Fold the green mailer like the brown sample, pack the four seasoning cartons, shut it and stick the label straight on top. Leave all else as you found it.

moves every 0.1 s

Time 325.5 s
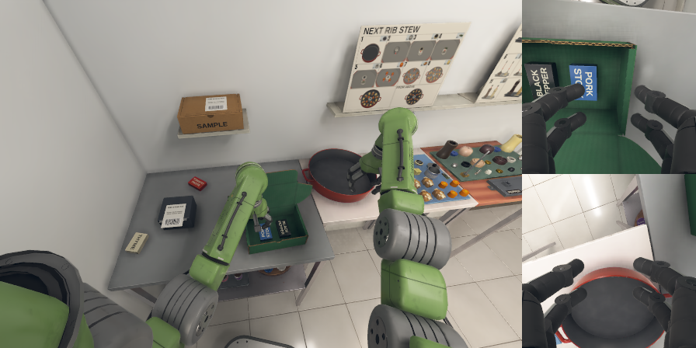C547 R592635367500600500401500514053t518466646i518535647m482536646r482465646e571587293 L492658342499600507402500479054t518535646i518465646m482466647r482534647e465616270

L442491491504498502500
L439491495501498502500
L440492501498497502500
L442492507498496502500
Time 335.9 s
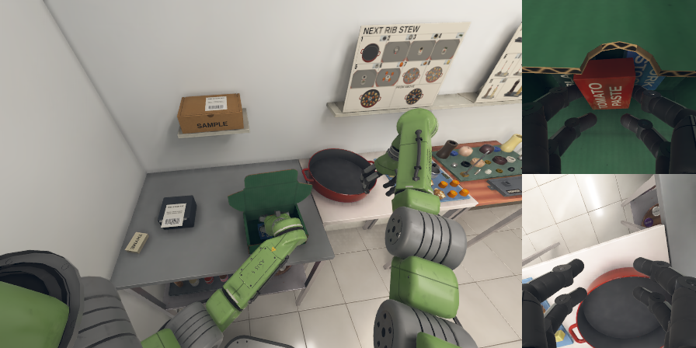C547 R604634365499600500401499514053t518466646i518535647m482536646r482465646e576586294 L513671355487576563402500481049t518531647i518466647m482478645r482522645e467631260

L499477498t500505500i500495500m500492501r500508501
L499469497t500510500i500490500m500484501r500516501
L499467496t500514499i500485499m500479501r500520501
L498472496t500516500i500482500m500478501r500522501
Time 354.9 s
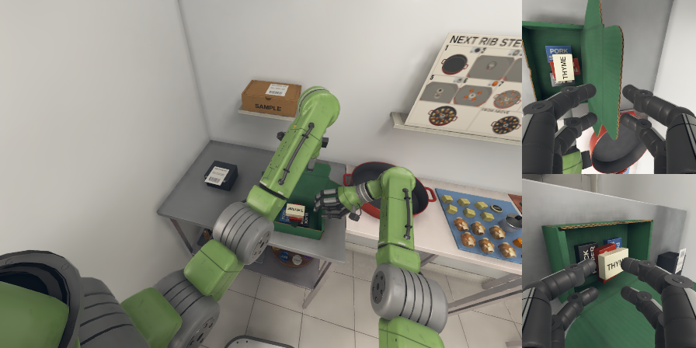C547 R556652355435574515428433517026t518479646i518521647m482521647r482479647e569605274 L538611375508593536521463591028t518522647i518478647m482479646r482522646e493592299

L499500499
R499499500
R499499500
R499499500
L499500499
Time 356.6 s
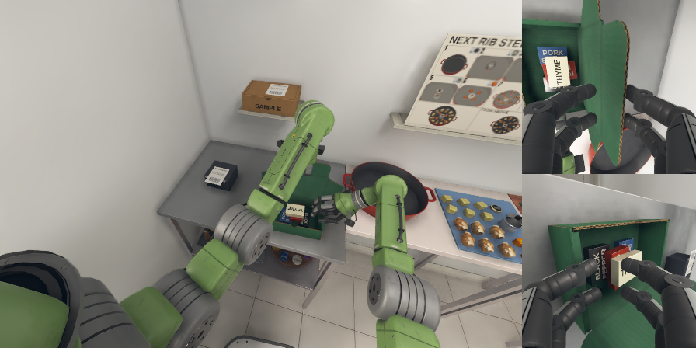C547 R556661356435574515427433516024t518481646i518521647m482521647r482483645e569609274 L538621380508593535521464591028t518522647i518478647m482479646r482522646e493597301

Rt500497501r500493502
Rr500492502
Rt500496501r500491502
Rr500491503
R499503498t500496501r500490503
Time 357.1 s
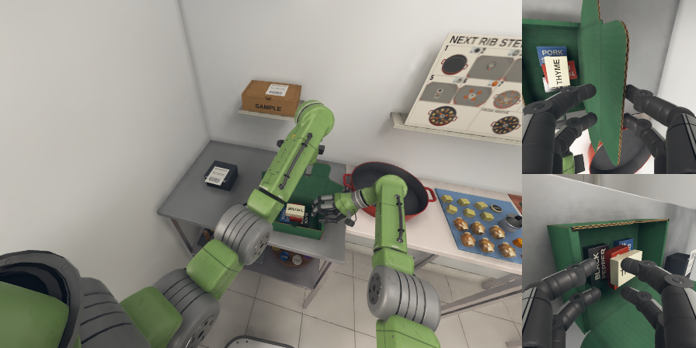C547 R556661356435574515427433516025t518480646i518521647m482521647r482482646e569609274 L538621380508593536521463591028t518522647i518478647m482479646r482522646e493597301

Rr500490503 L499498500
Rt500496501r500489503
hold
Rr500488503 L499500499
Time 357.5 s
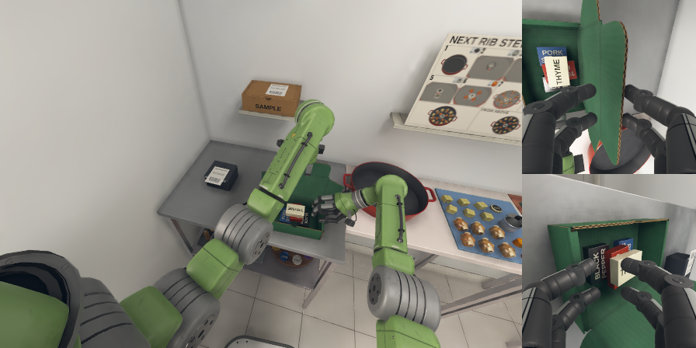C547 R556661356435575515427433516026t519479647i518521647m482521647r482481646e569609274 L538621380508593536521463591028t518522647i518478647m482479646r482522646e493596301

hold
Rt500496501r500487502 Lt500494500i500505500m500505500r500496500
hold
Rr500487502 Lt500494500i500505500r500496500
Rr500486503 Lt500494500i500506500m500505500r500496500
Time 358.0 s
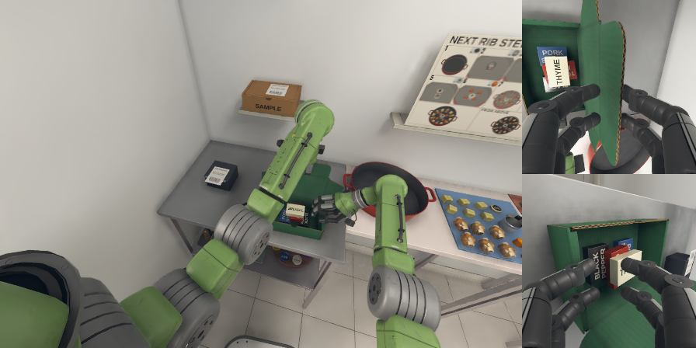C547 R556661356435575515427433516026t519479647i518521647m482521647r482481646e569609274 L538621380509593536521463591017t518516647i518483647m482483646r482518646e493597301

Lt500494500i500505500m500505500r500496500
Rr500486503 Lt500494500i500506500m500505500r500496500
Rr500485503 Lt500494500i500506500m500505500r500496500
Lt500494500i500506500m500505500r500496500
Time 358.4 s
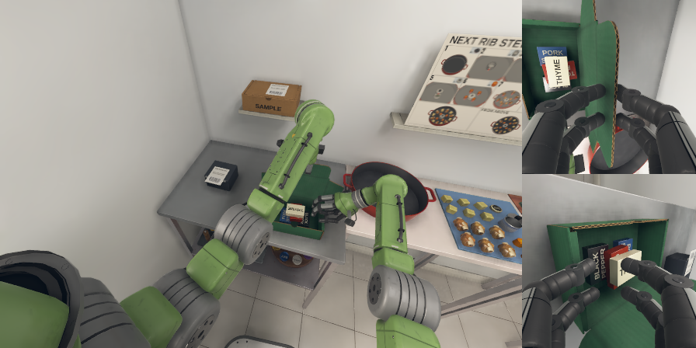C547 R556661356435575515427433516026t519479647i518521647m482521647r482481646e569609274 L538621380509593536521463591003t518509647i518489647m482489647r482513646e493597301

Lt500494499i500506499m500505500r500496500
Rr500484503 Lt500499499i500501499m500505500r500495500
Lm500501500r500495500
Lm500500499r500495500
Lt500494498i500506498m500507497r500495498
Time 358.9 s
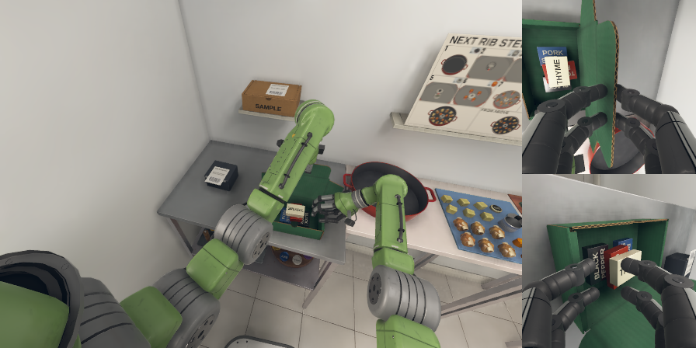C547 R556661356435574515427433516027t519478647i518521647m482521647r482480646e569609274 L538621380509593536521463591002t518509647i518490647m482491647r482509647e493597301

Rr500483503 Lt500486493i500519491m500520490r500484491
Lt500478488i500530483m500531482r500473483
Rt499498501 Lt500476486i500532480m500534479r500470481
hold
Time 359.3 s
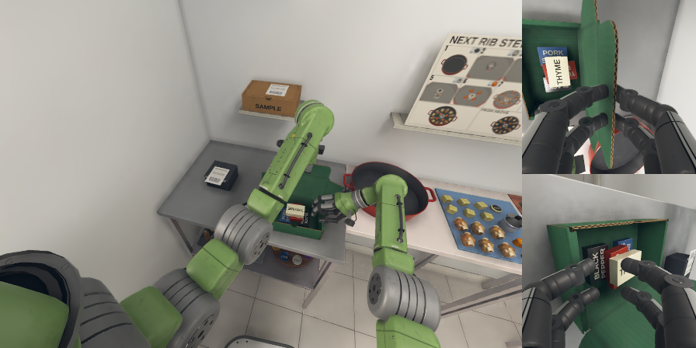C547 R556661356435574515427433516027t518478647i518521647m482521647r482480646e569609274 L538621380508593535521464591000t518506646i518493646m482493646r482507646e493597301

Rr500482503 Li500530481m500532480
hold
Rt500498500
Rr500481503 L499499499503500499500
Rt501498500 L499500496509500498500
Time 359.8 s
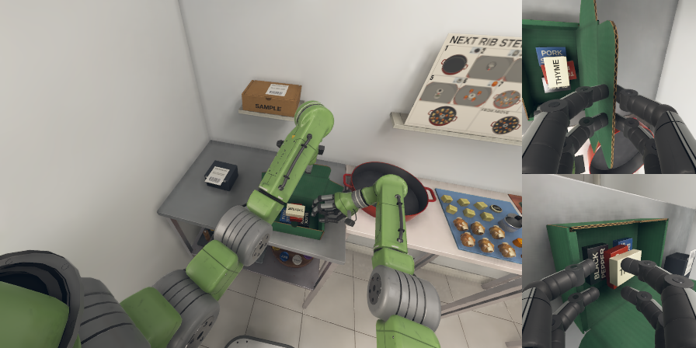C547 R556661356435574515427433516027t518478647i518521647m482521647r482480646e569609274 L538621380509592538521461590000t518506646i518493646m482494646r482507646e493597300

L498501492516500496500
Rt501499500 L497503488522500495500
L496505486527500494500
Rr500481503 L496507487528500493500
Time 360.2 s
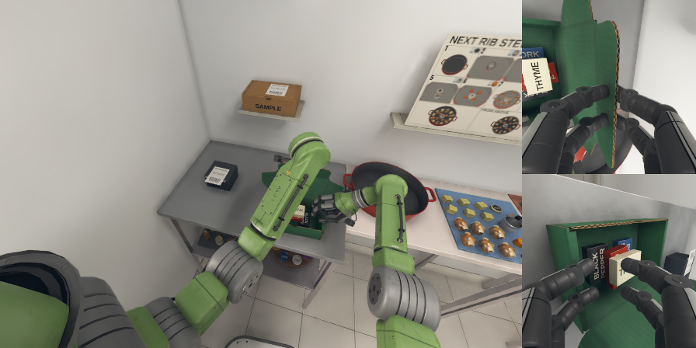C547 R556661356435574516427433516027t519478647i518521647m482521647r482480647e569609274 L538622376515575564517434573000t518507647i518493646m482494646r482508646e488614288

Rr500481503 L497509488529499493500
Rr500481503 L497510490529499493500m500531481r500469480
Rt500501500 L497512491529500493500
L497513492529500493500
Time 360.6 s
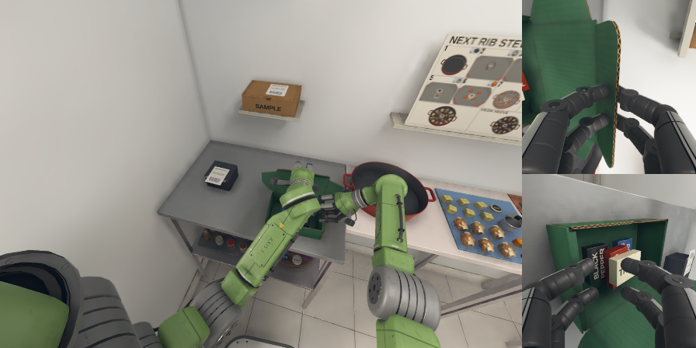C547 R556661357435574516427433515027t519478647i518521647m482521647r482480647e569609275 L537624372520543588509410542000t518507647i518494645m482494646r482508646e477631271

Rr500480503 L497514493530499493500
L497515495530499493500
L497514496527500494500
L498512497522500495500
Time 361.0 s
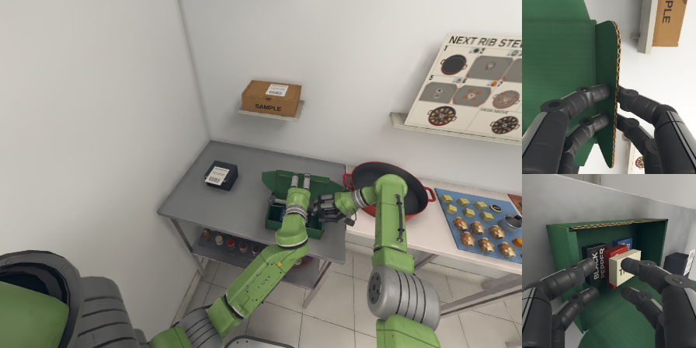C546 R556661357435574516427433515026t519479647i518521647m482521647r482479647e569609275 L536628370522506597502400506000t518507647i518493646m482494646r482508646e467640259

L499509498514500497500
L499505500507500498500
hold
Rr500480502
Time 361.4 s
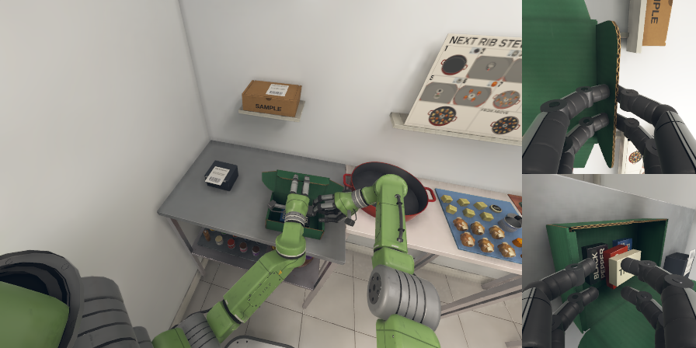C547 R556661357435574516427433515026t519479647i518521647m482521647r482479647e569609275 L536630370522497597499400497000t518507647i518494645m482494646r482508646e465642258

Li500529482r500469479
L499502501502500499500t500480489i500524487m500526486r500474484
L499504501504500499500t500482491i500520490m500522489r500477487
L499508501507500498500t500484492i500517492m500519491r500480489
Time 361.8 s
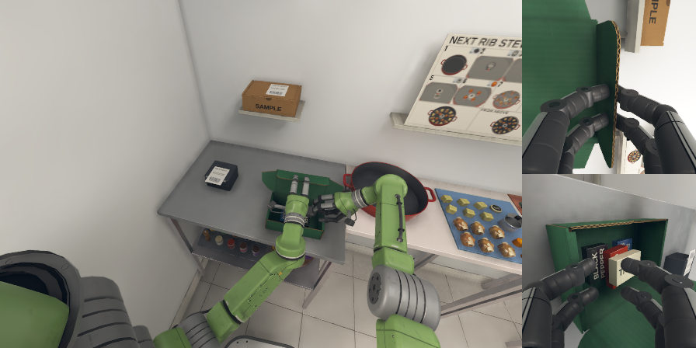C546 R556661357435574516427433515026t519479647i518521647m482521647r482479646e569609275 L536630370522493597499400493000t518507647i518493646m482494646r482508646e465643258

L499511501510500498500t500486493i500515493m500517492r500482490
Rr500480503 L499515502511499497500t500487493i500514494m500515493r500483491
L499518502510499497500t500487494i500513495m500514494r500484492
L500518503509500498500t500488494i500512494r500485492
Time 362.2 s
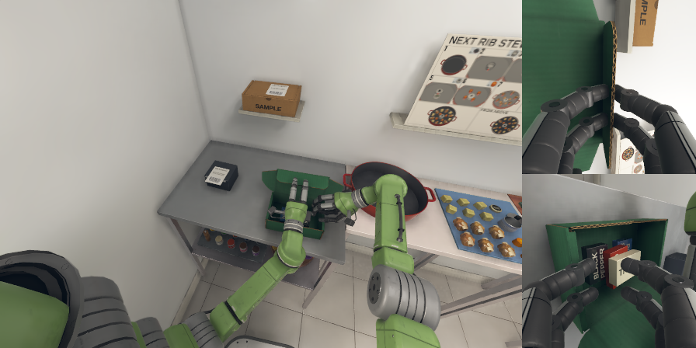C546 R556661357435574516427433515026t519479647i518521647m482521647r482479646e569609275 L536635370521478595495402479000t518507647i518493646m482493646r482507646e466645259

L500518504508501498500i500512494m500513494r500486493
L500518505506500499500t500489495r500487494
L501517506504500499500i500511495r500488494
L501515507503500499500
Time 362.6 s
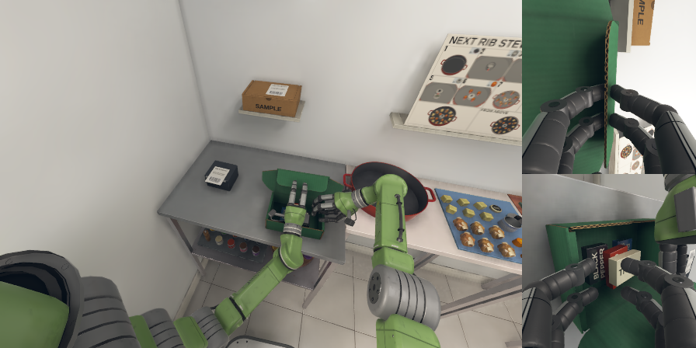C546 R556661357435574516427433515026t519479647i518521647m482521647r482479647e569609275 L537640372521469593493405470000t518507646i518492647m482493647r482507645e469645262

L501513507502500499500
L500510504t500490495i500512494r500489495
L499505501
L498500497496501501500
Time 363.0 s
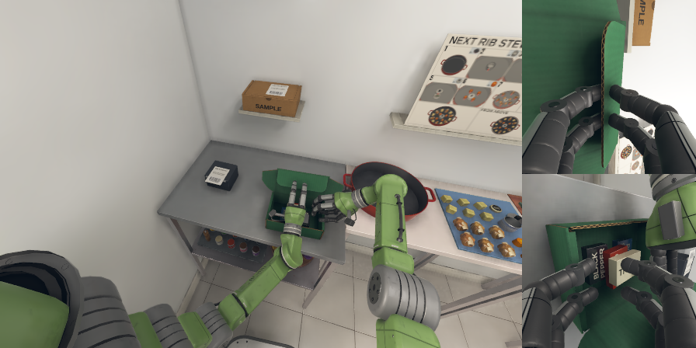C546 R556661357435574516427433515026t519479647i518521647m482521647r482479647e569609275 L537642374521467592493406468000t518506646i518492647m482492647r482506645e471644264

L497494494493500502500r500490496
L497489492491500502500
L497486493489500502500
L498483495488500502500
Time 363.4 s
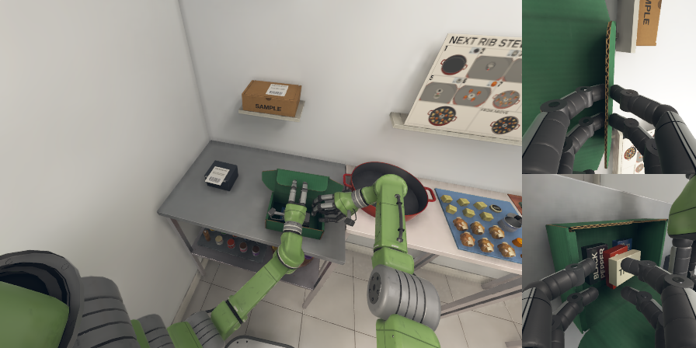C546 R556661357435574516427433515026t519479647i518521647m482521647r482479647e569609275 L536637371522480596496402481000t518506646i518492646m482493647r482507645e466645259

L498482497487500503500
L499483499487500503500
L499486500489500502500e501498501
L499490500493500501500
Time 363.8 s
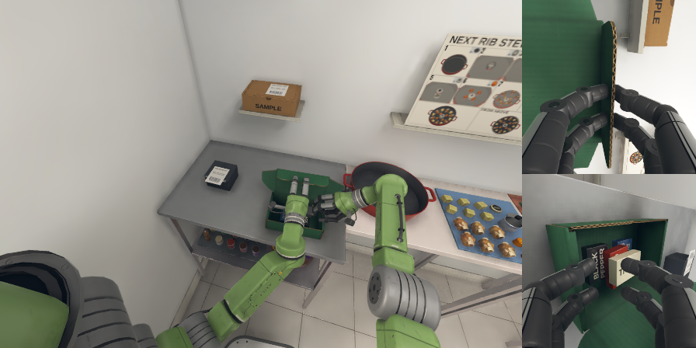C547 R556660357435574516427433515026t519479647i518521647m482521647r482479647e569609275 L536631370522497597499400497000t518507646i518493646m482493647r482507646e466643258

hold
hold
L500499500500500500500
hold
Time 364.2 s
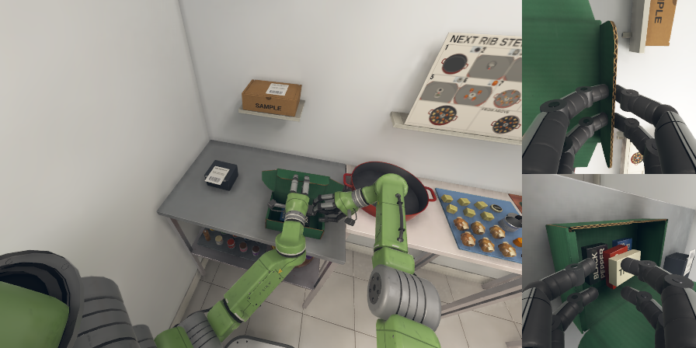C547 R556660357435574516427433515026t519479647i518521647m482521647r482479647e569609275 L536630370523499597500400499000t518507646i518493646m482493647r482508646e466643258

hold
L499500500
Lt500495498i500506498m500507497r500494497
Rr500480504 Lt500499500i500500501m500501500r500499500
Lt500501500i500499500m500499500r500501500
Lt500501500i500498500m500498500r500501500
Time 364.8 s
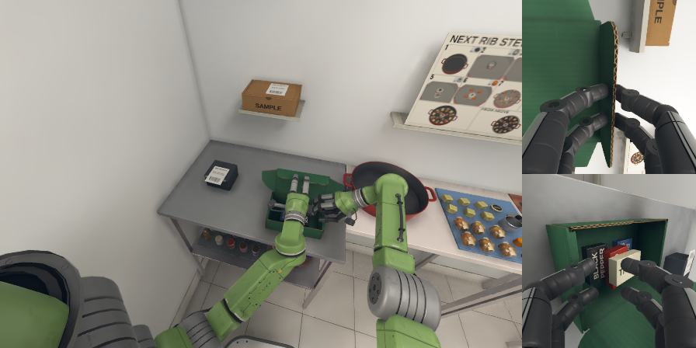C547 R556660357435574516427433515026t519479647i518521647m482521647r482479647e569609275 L536630370523498597500400498001t518509647i518492647m482492647r482509647e466643258

Rr500480503 Lt500502499i500498499m500498499r500502499
Lt500502499i500497499m500497499r500502499
Rr500480502 Lt500509499i500491500m500491500r500508500
Lt500510500i500490501m500490501r500510501
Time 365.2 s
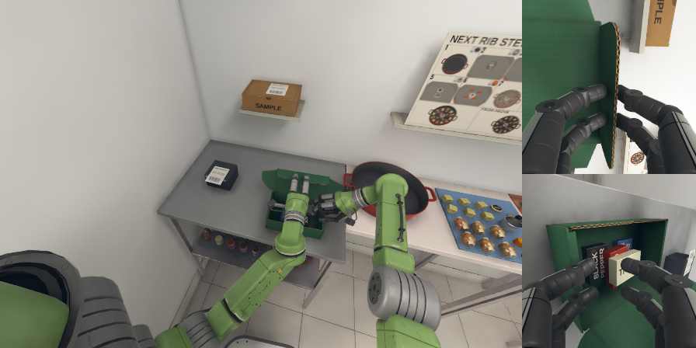C547 R556660357435575516427433515026t519479647i518521647m482521647r482479648e569609275 L536630370523498597500400498008t518512646i518488646m482489646r482512646e466643258

hold
Lt500503500r500504500
Lm500498500
Rr500480502
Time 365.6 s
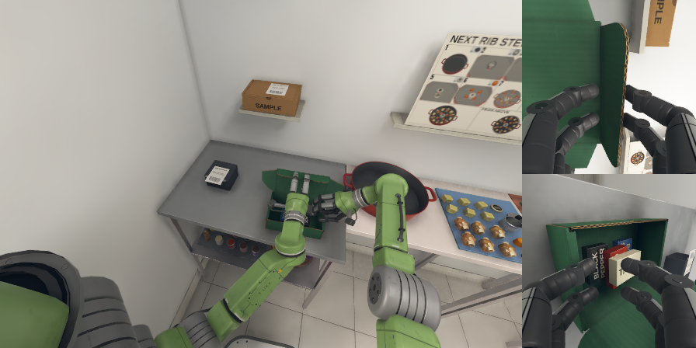C547 R556660357435575516427433515026t519479647i518521647m482521647r482479647e569609275 L536630370523498597500400498023t518520646i518481647m482481647r482520647e466643258

L500499498
L499499495
L498499491
L497499486499500500500
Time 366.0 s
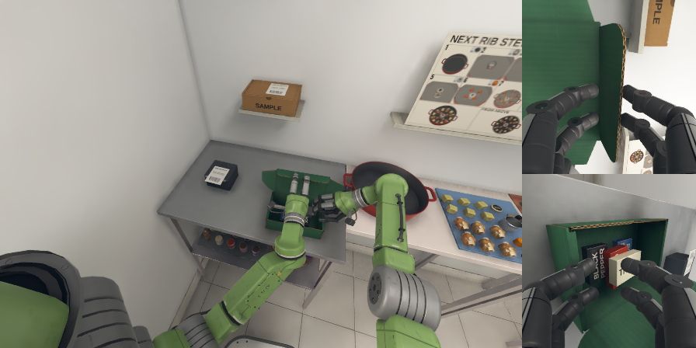C547 R556660356435575516427433515026t519479647i518521647m482521647r482479647e569609275 L536630368523498597500400498023t518520646i518481647m482480647r482520646e465643257

L496499483
L496498482
L496499485
Rr500480502 L498498489500500500500
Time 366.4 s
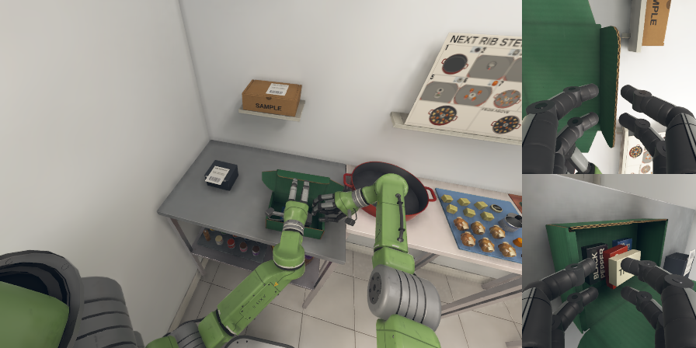C547 R556660357435575516427433515026t519479647i518521647m482521647r482479647e569609275 L534629361523499597500400499023t518520646i518481647m482480647r482520646e461643253

L499499494
L500499497
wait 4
L500500500
L501501500
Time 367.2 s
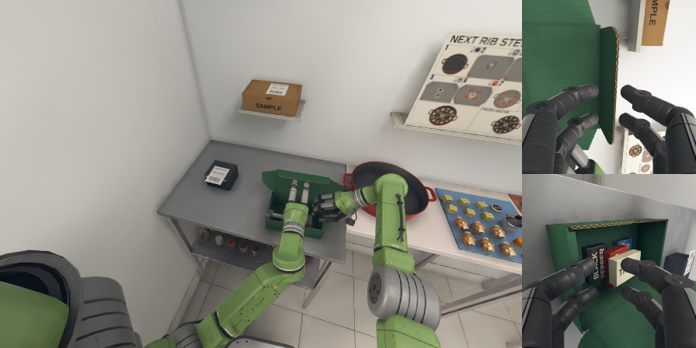C547 R556660357435575516427433515026t519479647i518521647m482521647r482479646e569609275 L534629360523499597500400499023t518520646i518481647m482480647r482520646e460643253

hold
hold
hold
R500501497r500480503 L495498499494501501500
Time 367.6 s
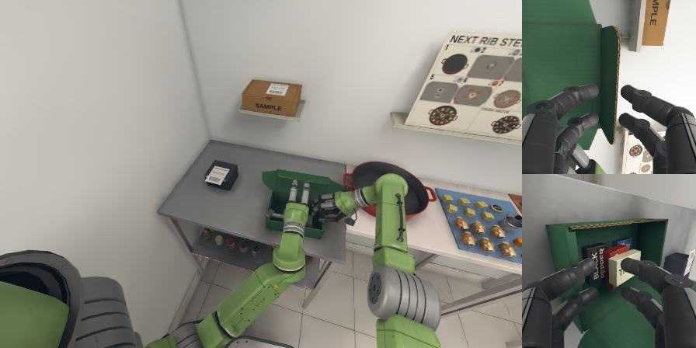C547 R556660357435575516427433515026t519479647i518521647m482521647r482479646e569609275 L534630360523500597500400500023t518520646i518481647m482480647r482520646e460643253

R500497497 L488497499487503502500
R500491498r500482503 L481496498479505503500
R500486498500500500500r500486502 L476495497474507503500
R504484498504496500500r500493501 L475495496471509503500
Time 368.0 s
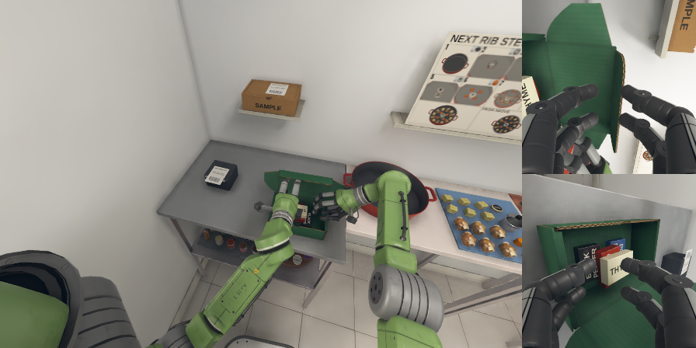C547 R556656356435575515427433515026t519479647i518521647m482521647r482462650e569607274 L526629359529530591505405530023t518520646i518480647m482480647r482520646e458640251

R508483497509492499500r500508499 L475495495469510503500
R515487495516485498500r500515498 L474496499468510502500
R521490494522479497500r500515497 L472497504467511500500
R524491494526475497500r500510498 L468500513466512495500
